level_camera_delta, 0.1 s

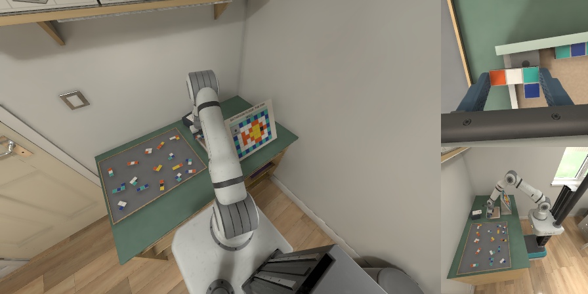R -154 761 720, -13 97 19, 84 1 54, 65. Base. Head -36 51. Camera 827, 0 78 63, 100 0 0

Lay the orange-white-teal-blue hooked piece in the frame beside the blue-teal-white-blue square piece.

R562500534501497500497 B500500500
